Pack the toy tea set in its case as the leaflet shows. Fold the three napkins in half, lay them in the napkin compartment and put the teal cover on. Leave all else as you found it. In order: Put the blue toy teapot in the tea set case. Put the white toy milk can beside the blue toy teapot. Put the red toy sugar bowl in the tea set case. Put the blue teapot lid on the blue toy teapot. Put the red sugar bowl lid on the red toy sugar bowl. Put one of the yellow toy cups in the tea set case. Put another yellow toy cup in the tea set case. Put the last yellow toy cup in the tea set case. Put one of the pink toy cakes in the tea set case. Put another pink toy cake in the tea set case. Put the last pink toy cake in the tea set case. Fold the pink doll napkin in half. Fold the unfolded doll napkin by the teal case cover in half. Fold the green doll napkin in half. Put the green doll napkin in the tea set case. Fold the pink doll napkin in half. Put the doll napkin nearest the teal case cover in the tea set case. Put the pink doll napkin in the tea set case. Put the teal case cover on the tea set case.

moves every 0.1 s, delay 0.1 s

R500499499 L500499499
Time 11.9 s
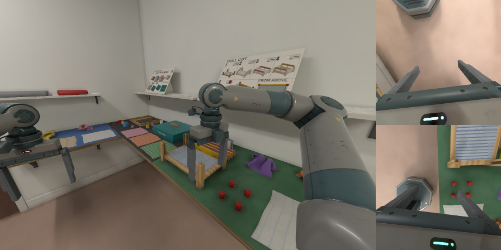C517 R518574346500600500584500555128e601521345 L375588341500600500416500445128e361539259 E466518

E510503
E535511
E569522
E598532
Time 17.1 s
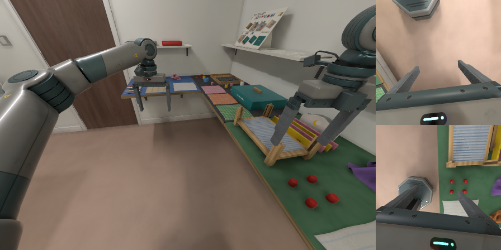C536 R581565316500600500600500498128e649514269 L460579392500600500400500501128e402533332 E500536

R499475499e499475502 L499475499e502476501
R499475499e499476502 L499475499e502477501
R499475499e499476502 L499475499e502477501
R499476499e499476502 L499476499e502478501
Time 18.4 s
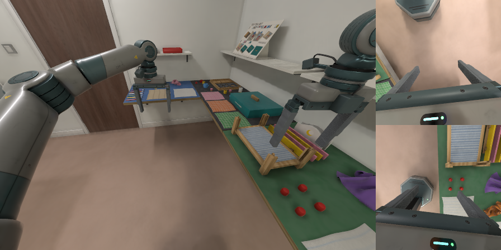C536 R581566316500600500600500498128e649514269 L460581392500600500400500501128e402532332 E500536

B505503498
B508505496
B512507494
L499500499 B516510492
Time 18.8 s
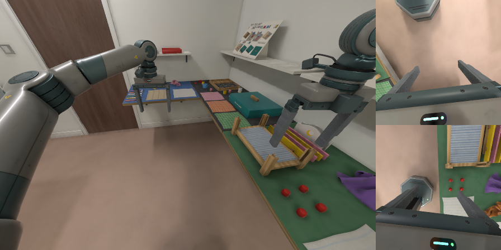C536 R580566317500600500600500498128e650514269 L459581392500600500400500501128e402532331 E500536

B519512490
B522513488
B526515487
B529517486
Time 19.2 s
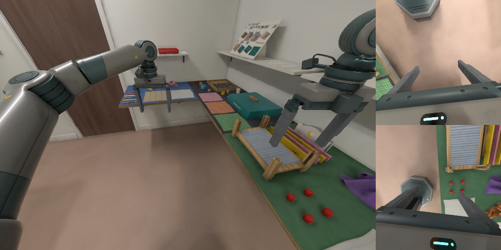C536 R581566317500600500600500498128e650514269 L460581392500600500400500501128e402532330 E500536

B532519484
B535521482
R499499499 B538523480
B541524479
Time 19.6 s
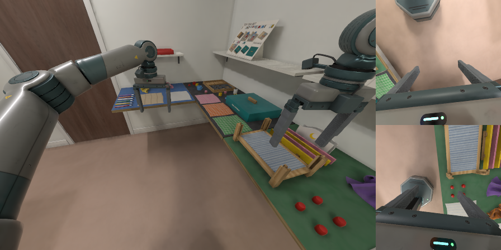C536 R580566317500600500600500498128e650514269 L460581392500600500400500501128e402532330 E500536

B544525478
B546527477
B549529476
B551530474
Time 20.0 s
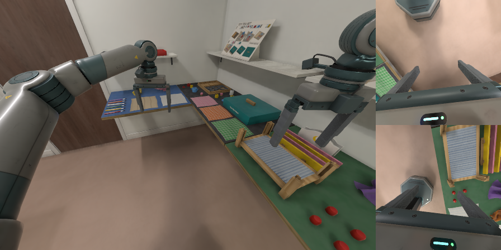C536 R581567317500600500600500498128e650514268 L460581392500600500400500501128e402532329 E500536

B553530473
B554531473
B556533472
B558534470
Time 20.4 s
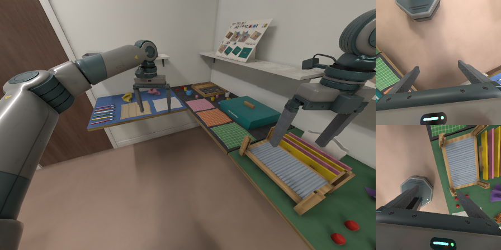C536 R581566317500600500600500498128e651514268 L460581392500600500400500501128e403532328 E500536

B560534470
B561535470
B562535469
B562535468
